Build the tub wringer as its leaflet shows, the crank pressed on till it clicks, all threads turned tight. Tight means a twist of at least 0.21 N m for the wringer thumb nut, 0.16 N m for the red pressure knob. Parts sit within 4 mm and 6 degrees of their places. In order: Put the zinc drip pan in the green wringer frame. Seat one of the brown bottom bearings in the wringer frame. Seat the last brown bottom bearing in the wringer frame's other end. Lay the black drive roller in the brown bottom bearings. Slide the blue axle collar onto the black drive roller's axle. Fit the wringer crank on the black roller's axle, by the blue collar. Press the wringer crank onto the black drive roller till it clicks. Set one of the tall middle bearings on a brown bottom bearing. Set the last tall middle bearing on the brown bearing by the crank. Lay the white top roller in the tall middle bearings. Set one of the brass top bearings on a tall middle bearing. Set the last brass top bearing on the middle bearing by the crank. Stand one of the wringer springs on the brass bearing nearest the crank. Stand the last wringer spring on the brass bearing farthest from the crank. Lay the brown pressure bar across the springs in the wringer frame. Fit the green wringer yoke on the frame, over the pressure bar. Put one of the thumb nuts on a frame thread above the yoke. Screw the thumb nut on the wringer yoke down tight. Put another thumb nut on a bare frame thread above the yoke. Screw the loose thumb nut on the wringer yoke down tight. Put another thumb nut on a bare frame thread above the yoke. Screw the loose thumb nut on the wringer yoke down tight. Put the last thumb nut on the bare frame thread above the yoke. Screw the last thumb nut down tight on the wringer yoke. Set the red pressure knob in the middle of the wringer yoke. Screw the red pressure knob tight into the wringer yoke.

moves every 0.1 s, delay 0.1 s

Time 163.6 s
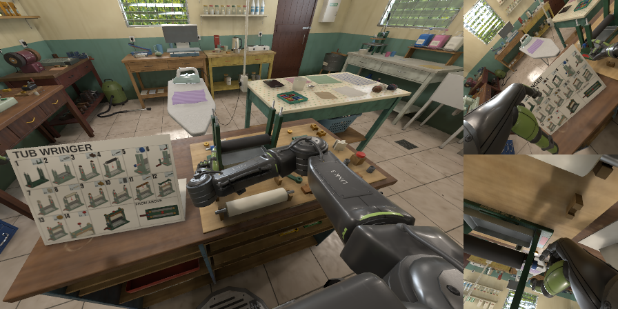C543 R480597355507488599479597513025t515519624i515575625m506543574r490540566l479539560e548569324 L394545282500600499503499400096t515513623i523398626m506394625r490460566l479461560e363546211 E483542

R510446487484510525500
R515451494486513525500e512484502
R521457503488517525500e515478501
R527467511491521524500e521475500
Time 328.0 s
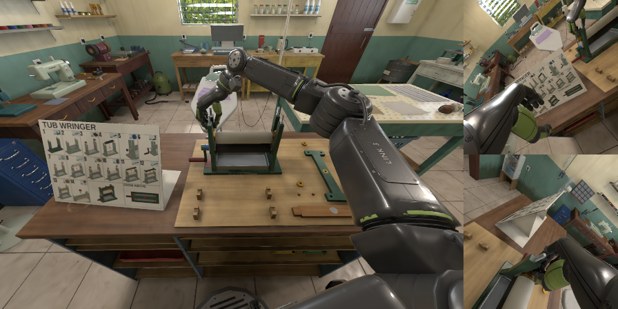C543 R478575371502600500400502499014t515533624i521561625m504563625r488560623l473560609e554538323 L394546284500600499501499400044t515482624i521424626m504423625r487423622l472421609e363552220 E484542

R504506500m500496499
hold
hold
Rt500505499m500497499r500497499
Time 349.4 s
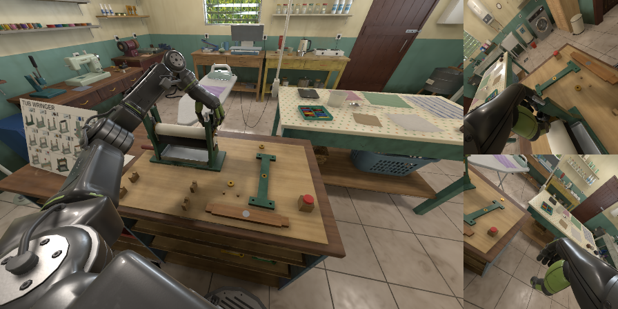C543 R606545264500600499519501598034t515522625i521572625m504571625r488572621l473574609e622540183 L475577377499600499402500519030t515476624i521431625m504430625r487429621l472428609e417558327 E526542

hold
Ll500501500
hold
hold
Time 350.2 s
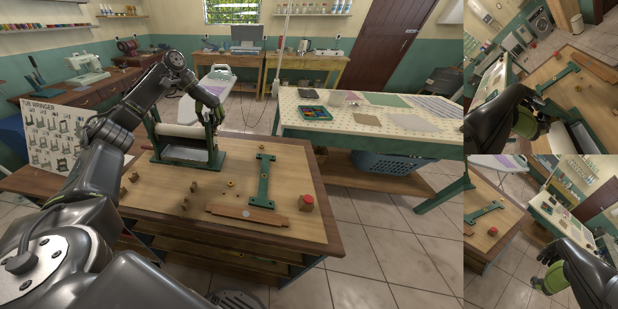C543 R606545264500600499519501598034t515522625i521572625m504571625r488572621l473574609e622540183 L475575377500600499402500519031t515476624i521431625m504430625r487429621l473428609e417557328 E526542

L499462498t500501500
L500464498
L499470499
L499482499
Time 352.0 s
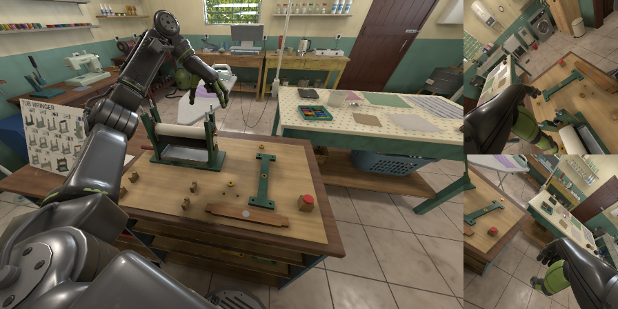C543 R606545264500600499519501598034t515522625i521572625m504571625r488572621l473574609e621540183 L475556377500600499402500519096t515512623i524395624m506394625r490461571l478462563e424547330 E526542

Lr500500498l501500498
Lr500499499l500500499
Lt500494501i500504501m500504500l500500499
L498504492500504500500t500483501i500515501m500512500
L495510483500509500500t500484501i500515501m500512500
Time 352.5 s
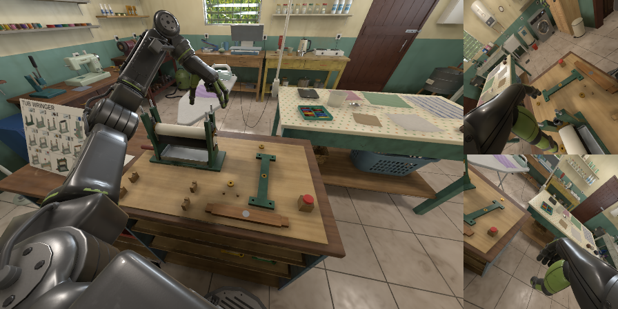C543 R606545264500600499519501598034t515522625i521572625m504571625r488572621l473574609e621540183 L475556376500600499402500520096t515509624i523397625m506396625r490460566l479461560e424547330 E526542

L492517473500514500500t500487500i500511500m500512500e481514494
L490522464500519500500m500512500e473514489
L493526459499523500500t500495500i500504500m500510500e476514489
L498529458499525499500i500504500m500505500e482515491
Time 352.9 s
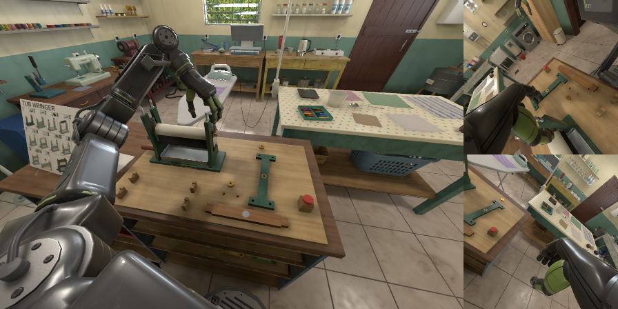C543 R606545264500600499519501598034t515522625i521572625m504571625r488572621l473574609e622540182 L472564364499600500409499542065t515493624i523412626m506413625r490460566l479461560e416552327 E526542

L506530460499525499500i500504500m500502500
L513531462499525500500t500496500i500501500m500502500r500500499
L520531465499524500500t500499500i500502500m500501500r500500499
L525531467499524500500r500501500
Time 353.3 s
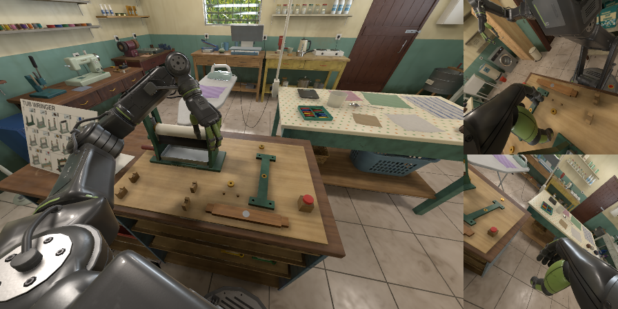C543 R606545264500600499519501598034t515522625i521572625m504571625r488572621l473574609e622540183 L476578348499600499431500572058t515489624i523415626m506417625r490460566l479461560e411559324 E526542

L526530468500523500500r500500501
L526529468500523500500
L526529468499523500500e522512507
L526530468499523499500e523504508
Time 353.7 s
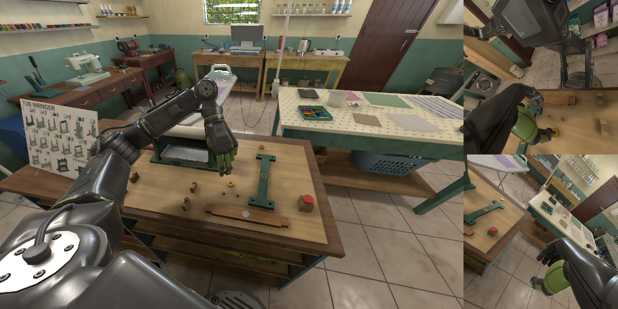C543 R606545264500600499519501598034t515522625i521572625m504571625r488572621l473574609e621540183 L487591334499600499460500592058t515489624i523417626m506417625r490460567l479461559e418566327 E526542

L527530469500523499500e525507507
L526530469500523499500r500500499e531514506
L526529469500523500500e533509506
L525528469500522500500e534507505
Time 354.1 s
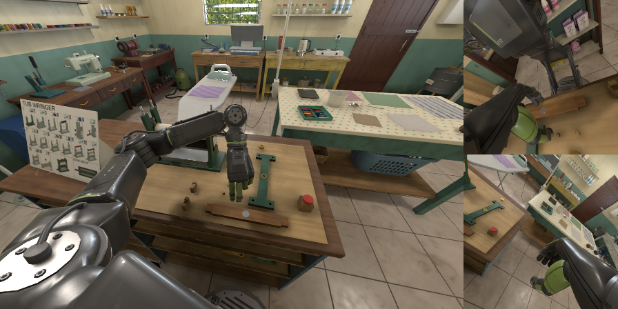C543 R606545264500600499519501598034t515522625i521572625m504571625r488572621l473574609e621540183 L498605320499600499493501600058t515489624i523417626m506417625r490460566l479461559e429570330 E526542

L521523475500518499500e531508503
L515518481499514499500e524508501
L507509489500508499500e514505500
hold
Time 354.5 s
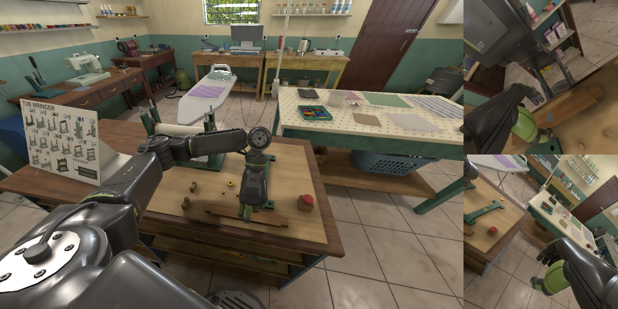C543 R606545264500600499519501598034t515522625i521572625m504571625r488572621l473574609e621540183 L507614311499600498519502598058t515489624i523417626m506417625r490460566l479461559e442573331 E526542

L499500499
L499500500500500500500
L499499500
L499499500
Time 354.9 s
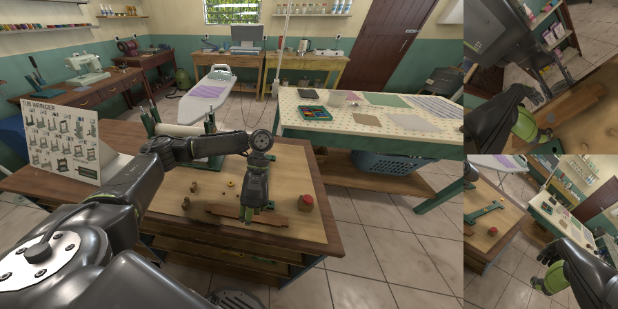C543 R606545264500600499519501598034t515522625i521572625m504571625r488572621l473574609e621540183 L507614310499600499520501598058t515489624i523417626m506417625r490460566l479461559e443574331 E526542

L498504498
L497510496
L497514496
L498516497
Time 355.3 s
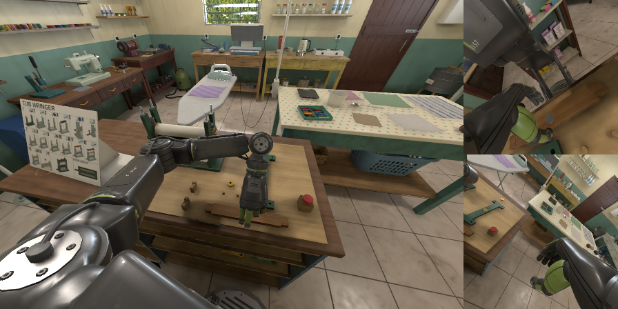C543 R606545264500600499519501598034t515522625i521572625m504571625r488572621l473574609e621540183 L507617309499600499520501598058t515489624i523417626m506417625r490460566l479461559e443575331 E526542

L498515499
L498513499
L499508499500500500500
L499503500
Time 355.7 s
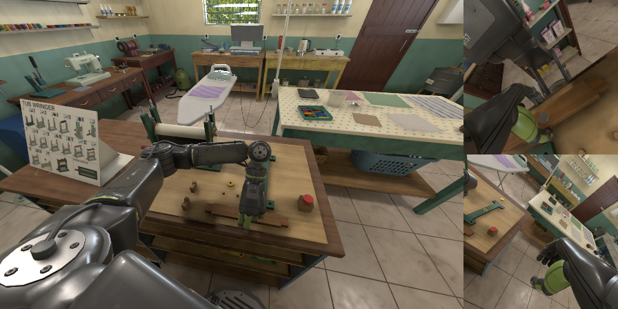C543 R606545264500600499519501598034t515522625i521572625m504571625r488572621l473574609e621540183 L506624309499600499520502598058t515489624i523417626m506417625r490460566l479461559e442578330 E526542

hold
Lt500496500i500503500m500504500
Lt500488500i500512500m500512500
Lt500488500m500512500
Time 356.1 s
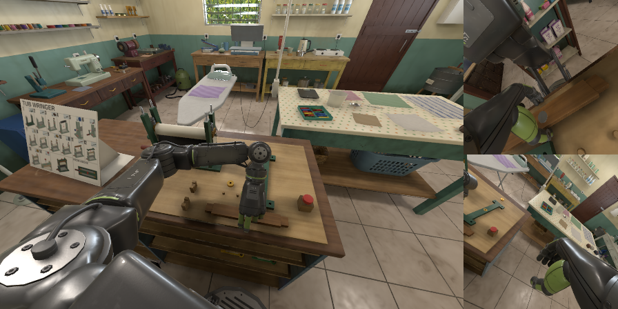C543 R606545264500600499519501598034t515522625i521572625m504571625r488572621l473574609e621540183 L507624309499600499520501598054t515488624i523419626m506419625r490460566l479461559e443579330 E526542

Lt500501500i500512500m500512500
Lt500501500i500500499m500500499
Lt501494499i500500499m500500499r500500499l500500499
Lt501485498i500503499m500503498r500500497l500500497
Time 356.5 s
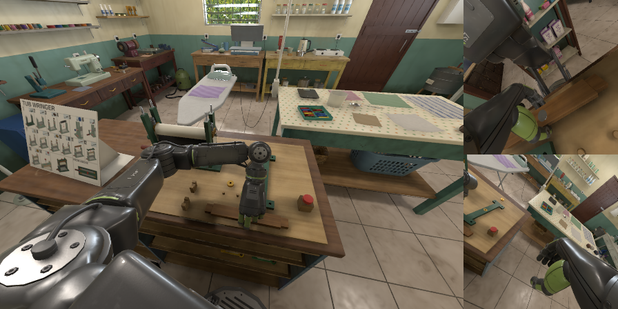C543 R606545264500600499519501598034t515522625i521572625m504571625r488572621l473574609e621540183 L507624309499600499520501598040t515484625i523429625m506429625r490460566l479461559e443579330 E526542

Lt501479496i499509499m500509498l501500497
Lt501483496i499510498r500500497
Lt501483496i499511498m500510497r500500497l501499498
Lt501482496l500500498
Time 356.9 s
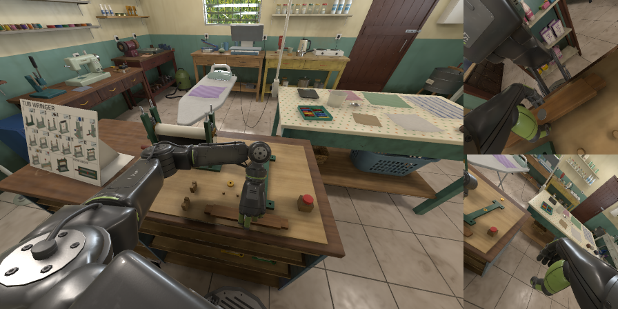C543 R606545264500600499519501598034t515522625i521572625m504571625r488572621l473574609e621540183 L507624309499600499520502598035t515479624i523429625m506429625r490460562l479461556e443579330 E526542

Lr500500497l500500498
Lr500500497l500500498
hold
Lr500499498l500499498
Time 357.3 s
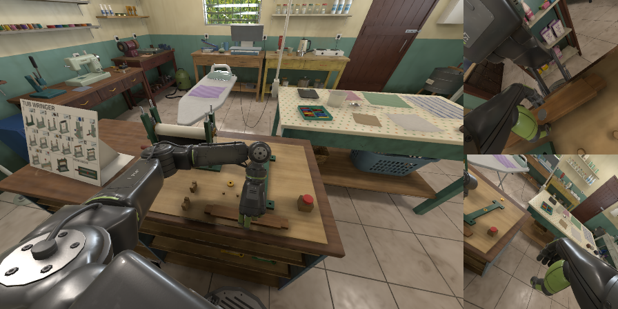C543 R606545264500600499519501598034t515522625i521572625m504571625r488572621l473574609e621540183 L507624309499600499520502598035t515480624i524430625m507430625r490460559l479460553e443579330 E526542

hold
L498500500
Lr499499499l500499499
hold
hold
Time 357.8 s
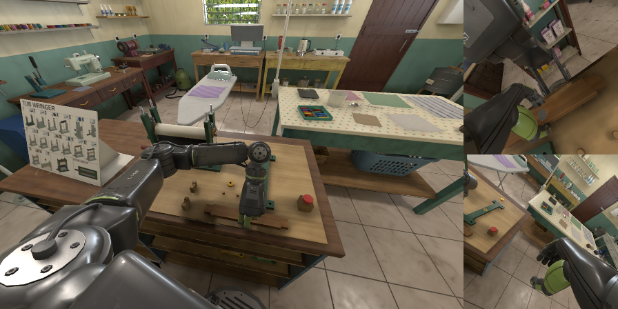C543 R606545264500600499519501598034t515522625i521572625m504571625r488572621l473574609e621540183 L506624309499600499520502598035t515480624i524430625m507430625r490459557l478459552e442579330 E526542

Lr500499499 E506500
E527500
E555500
E576500
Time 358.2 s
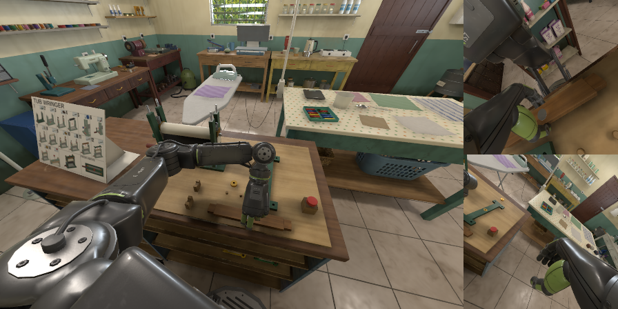C543 R608545258500600499525501597034t515522625i521572625m504571625r488572621l473574609e618540176 L511624308499600499525502597035t515480624i524430625m507430625r490458556l478459551e448579333 E529542

E578500
E557500
hold
hold
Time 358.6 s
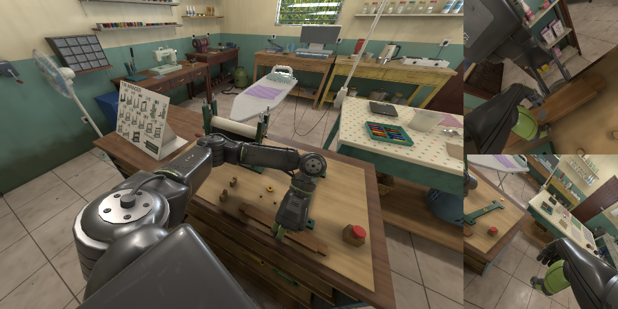C543 R612545224499600499552501585034t515522625i521572625m504571625r488572621l473574609e598540142 L534624300498600499553502585035t515480624i524430625m507430625r490458556l478459551e481579342 E546542

hold
hold
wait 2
L498490501500499500500
L498478504500497500500
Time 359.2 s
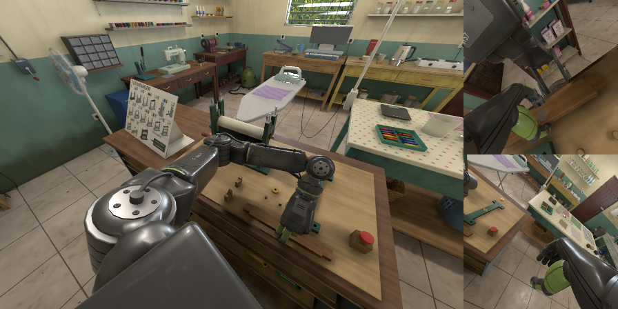C543 R612545221499600499554501584034t515522625i521572625m504571625r488572621l473574609e596540140 L536624299498600499555502584035t515480624i524430625m507430625r490458556l478459551e484579342 E548542

L496466512499489499500
L493459520498481498500t503482496r500499499
L490456526498475498500e465478513
L489455528498473498500e463477511
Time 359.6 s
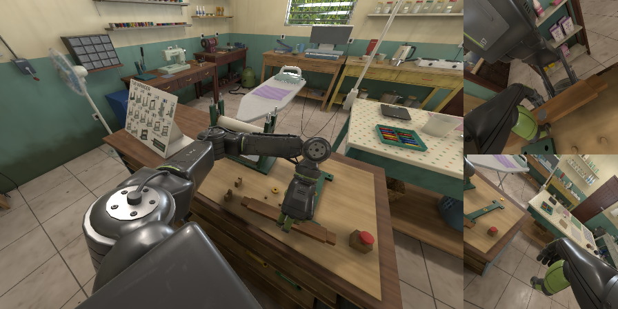C543 R612545221499600499554501584034t515522625i521572625m504571625r488572621l473574609e596540140 L535611304500600498541502591035t515480624i524430625m507430625r490458556l478459551e478574345 E548542

L489454529497472498500e464478508
L490454528497472498500e465480505
L490454528498472498500e467480503
L490455528498472498500e470480501
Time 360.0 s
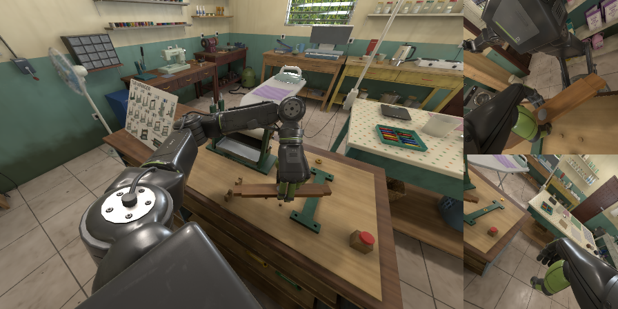C543 R612545221499600499554501584034t515522625i521572625m504571625r488572621l473574609e596540139 L531592316504600495500505600035t516480624i524430625m507430625r490457556l478459551e463564349 E548542

L490454528497472498500
L490453528498472498500
L489455528498472499500t500481496m499508498
L490455528498472498500
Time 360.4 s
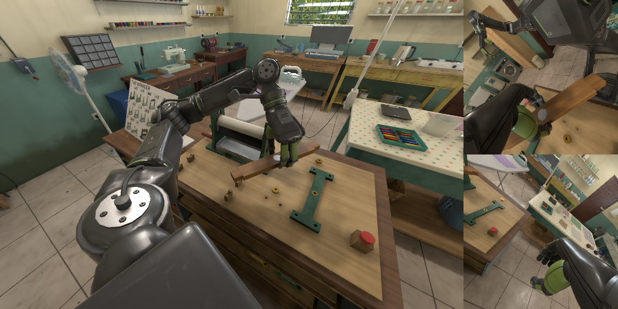C543 R612544221499600499554501584034t515522625i521572625m504571625r488572621l473574609e596540139 L528572329509599495459508591035t516480624i524430625m507430625r490457556l478459551e450556349 E548542

L490455528498472498500
L490456528498471498500
L490463526498469498500e483486495
L491471523498468498500e478490493
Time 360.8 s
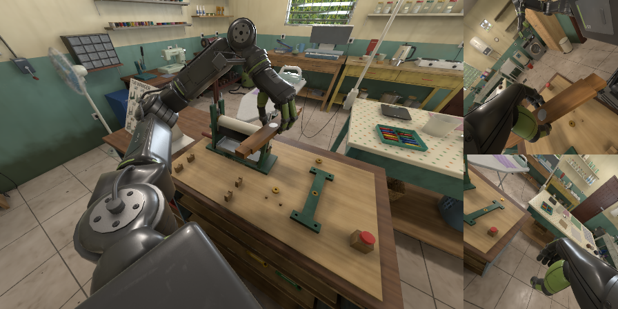C543 R612545221499600499554501584034t515522625i521572625m504571625r488572621l473574609e596540139 L524553341513599496425512565035t515480624i524430625m506430625r490457556l478459551e443550347 E548542

L491483520498468498500e477493492
L492492518498468498500
L493498516497467497500
L494501516497467498500
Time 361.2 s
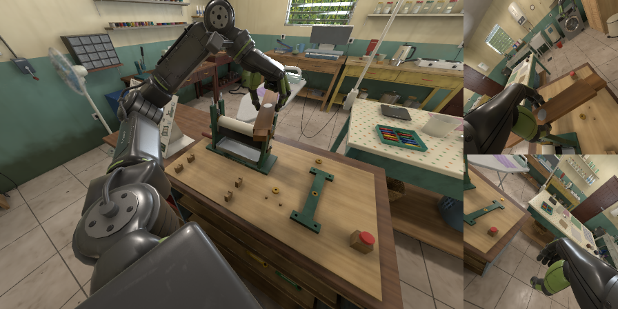C543 R612545221499600499554501584034t515522625i521572625m504571625r488572621l473574609e597540139 L521546351517599500404516523035t515480624i524430625m506430625r490457556l478459551e434547344 E548542

L493503519497468501500
L492504524496469504500
L491506531494470508500
L490507537492471511500
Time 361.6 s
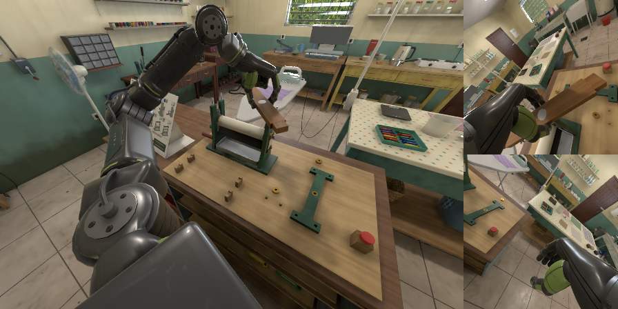C543 R612545221499600499554501584034t515522625i521572625m504571625r488572621l473574609e597540139 L518547360514599503404515475035t515480624i524430625m506430625r490457556l478459551e428547342 E548542

L489508542490472514500
L488510545489473516500
L488510546488474517500
L488511544489476516500e536486508
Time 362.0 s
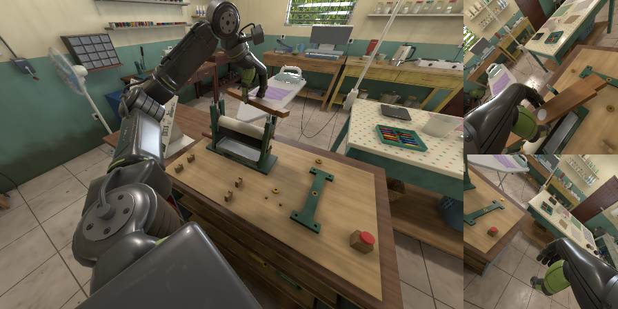C543 R612545221499600499554501584034t515522625i521572625m504571625r488572621l473574609e597540139 L513551377496600491423491437035t515480624i524430625m506430625r490457556l478459551e438545345 E548542

L490513534492481513500e528490505
L492516522494487510500e519494503
L495519510497493505500
L498519503
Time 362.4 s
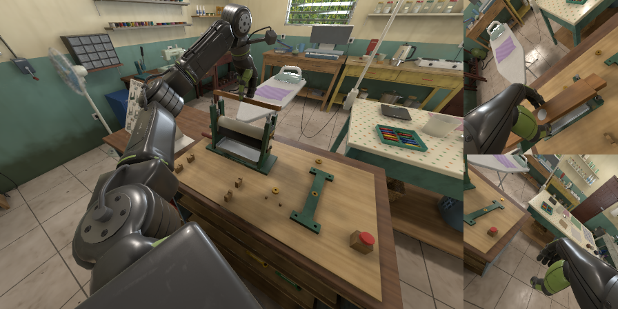C543 R612545221499600499554501584034t515522625i521572625m504571625r488572621l473574609e596540139 L508558392482595474448468421035t515480624i524430625m506430625r490457556l478459551e449541348 E548542

L499512499
hold
hold
hold
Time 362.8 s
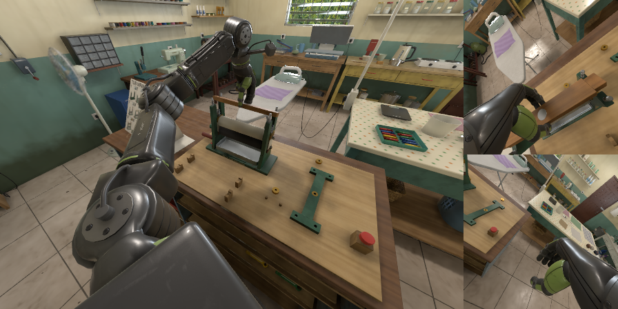C543 R612545221499600499554501584034t515522625i521572625m504571625r488572621l473574609e596540139 L508563393481595473450468420035t515480624i524430625m506430625r490457556l478459551e449543348 E548542

hold
hold
L499498498
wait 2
L500498499
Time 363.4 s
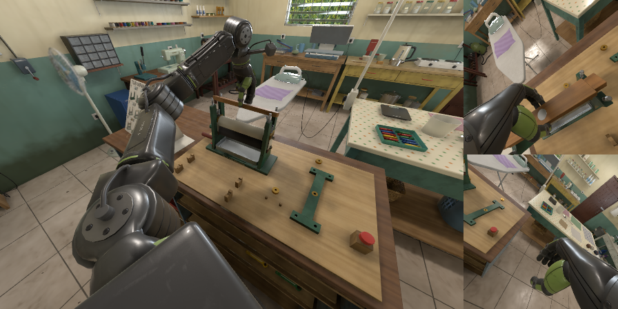C543 R612545221499600499554501584034t515522625i521572625m504571625r488572621l473574609e596540139 L508563393481595473450468420035t515480624i524430625m506430625r490457556l478459551e448543348 E548542

hold
L500500499
L499505499501500502500
L498510498501500503500
L499511498
L500509499
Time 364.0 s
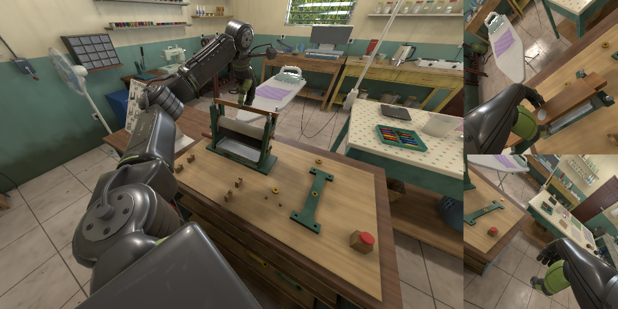C543 R612545221499600499554501584034t515522625i521572625m504571625r488572621l473574609e596540139 L507566392479594474451467420035t515480624i524430625m506429625r490457556l478459551e448544348 E548542

L500507499
L500506499
Lt504481496
hold
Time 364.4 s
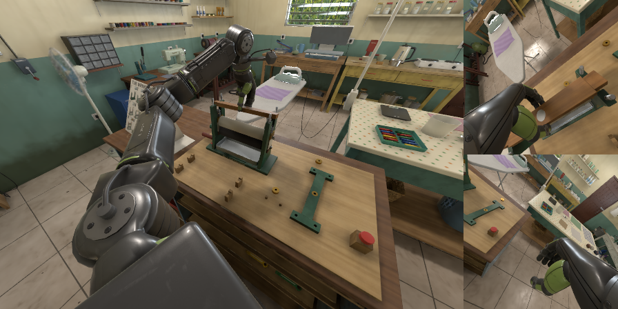C543 R612545221499600499554501584034t515522625i521572625m504571625r488572621l473574609e597540139 L508567393479594475451468419035t514481624i524431625m506430625r490457556l478459551e448545348 E548542

L500502499
L500499499
L500495499
L500492499
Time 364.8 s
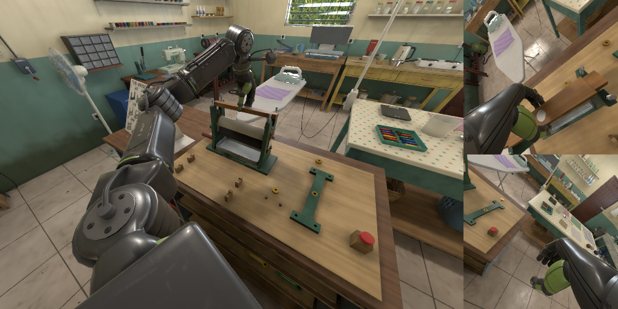C543 R612545221499600499554501584034t515522625i521572625m504571625r488572621l473574609e597540139 L508567393479594474451467420035t514481624i524431625m506430625r490457556l478459551e448545348 E548542

L500490498
hold
L500496498
hold
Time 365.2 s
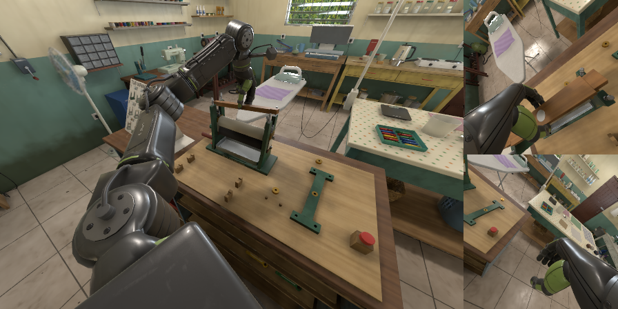C543 R612545221499600499554501584034t515522625i521572625m504571625r488572621l473574609e596540139 L507565392479594474450467420035t514481624i524431625m506430625r490457556l478459551e448544348 E548542

hold
L500498498503499499500
L499498497506499499500
L498499497507500499500t505480496m500509497
L498500498506500498500
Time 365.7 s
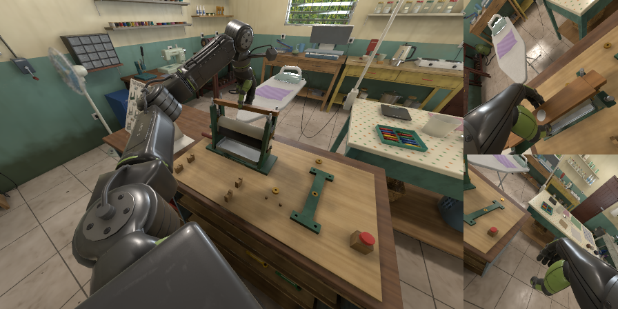C543 R612545221499600499554501584034t515522625i521572625m504571625r488572621l473574609e596540139 L508565392480596478451471418035t516481624i524430625m506430625r490457556l478459551e447544347 E548542

L498500498506499498500
L498500498507499498500
L499500498507500498500t500481496m500508497
L499500497507500498500
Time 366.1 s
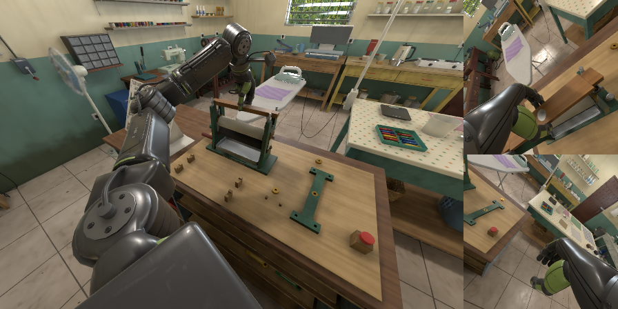C543 R612545221499600499554501584034t515522625i521572625m504571625r488572621l473574609e596540139 L507566392483598488451481415035t517480625i524430625m506431625r490457556l478459551e442546347 E548542

L498499497506500498500
L498499497505500498500
L499499498504500498500
hold
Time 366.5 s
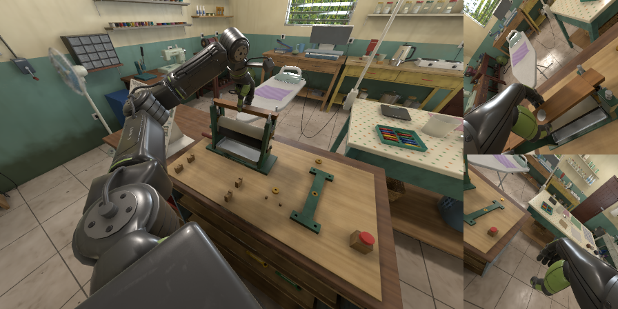C543 R612545221499600499554501584034t515522625i521572625m504571625r488572621l473574609e596540139 L507566392486599497450490414035t516480624i524430625m507430625r490457556l478459551e438547346 E548542

hold
hold
hold
hold
hold
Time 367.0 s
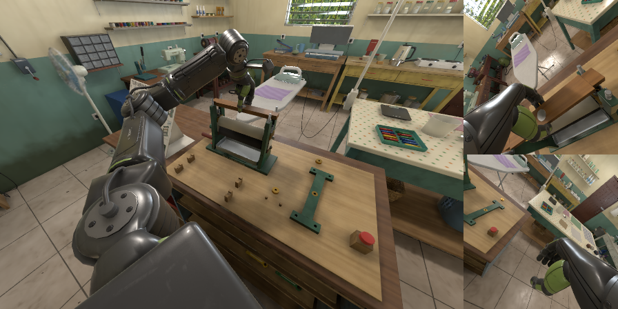C543 R612545221499600499554501584034t515522625i521572625m504571625r488572621l473574609e596540139 L507566392486599498450492414035t516480624i524430625m507430625r490457556l478459551e437548345 E548542

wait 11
Lt500481496
hold
hold
hold
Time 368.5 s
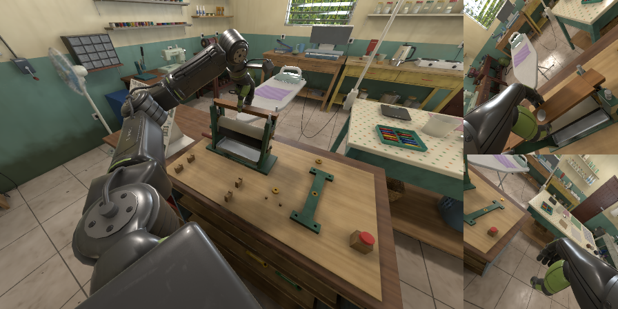C543 R612545221499600499554501584034t515522625i521572625m504571625r488572621l473574609e596540139 L507566392486599498450492414035t516480624i524430625m507430625r490457556l478459551e437548345 E548542

hold
L499497500500501500500
L499495500500503500500
L499495499501504500500
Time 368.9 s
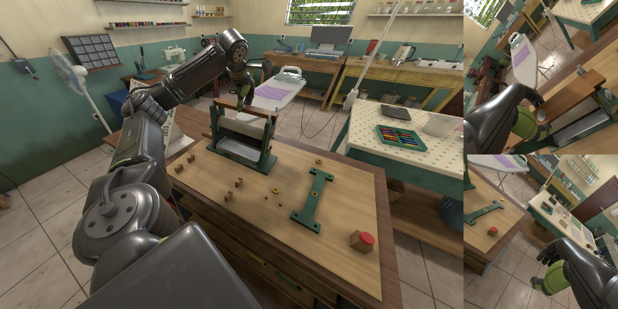C543 R612545221499600499554501584034t515522625i521572625m504571625r488572621l473574609e596540139 L507566392486599498449491414035t515480624i524430625m507430625r490457556l478459551e437547345 E548542

L499496498501504500500
hold
hold
hold
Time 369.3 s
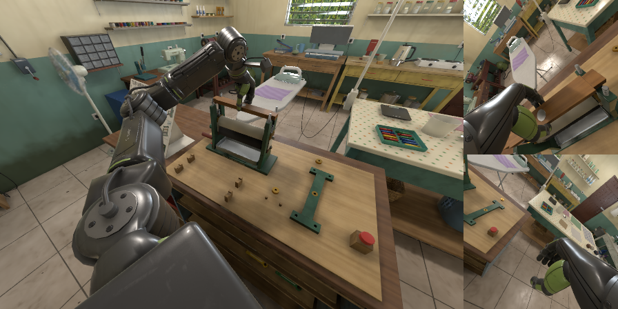C543 R612545221499600499554501584034t515522625i521572625m504571625r488572621l473574609e596540139 L507565392486599500445492417035t515480624i524430625m507430625r490457556l478459551e437547345 E548542

L499498500500499499500
L499499499500498499500
L499501499
L499504499
L499506499
